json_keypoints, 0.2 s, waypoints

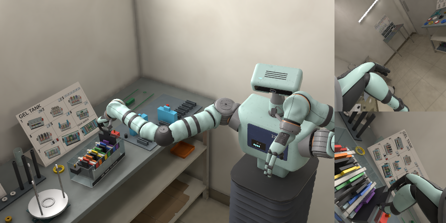R 334 -755 1030, -20 -6 -98, 18 -98 3, 19, tips 12 17 104, 13 61 105, 5 38 53. L 454 188 1352, 0 0 -100, -100 0 0, 81, tips 13 10 103, 18 -89 104, 3 -90 105. Base. Camera 1420 576 2203, -64 -55 -54, -62 78 -4
{"right": {"points": [357.5, -747.1, 1147.7, 330.3, -735.4, 1029.8, 337.6, -774.1, 1030.8], "thumb": [11.7, 17.2, 104.4], "index": [12.7, 60.8, 105.1], "middle": [5.5, 37.6, 53.1]}, "left": {"points": [454.0, 187.5, 1471.7, 403.9, 187.6, 1351.6, 504.5, 187.7, 1351.8], "thumb": [12.7, 10.3, 103.3], "index": [17.8, -89.0, 104.3], "middle": [3.5, -89.5, 105.2]}, "base": [0.0, 0.0, 0.000]}

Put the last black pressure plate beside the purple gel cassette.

{"right": {"points": [358.0, -747.3, 1142.5, 332.2, -742.8, 1024.7, 336.8, -766.9, 1025.4], "thumb": [13.7, 28.2, 102.4], "index": [13.7, 49.7, 103.4], "middle": [5.5, 37.7, 53.1]}, "left": {"points": [453.8, 187.7, 1471.8, 403.6, 187.8, 1351.8, 504.2, 187.8, 1351.9]}, "base": [0.1, 0.0, 0.000]}
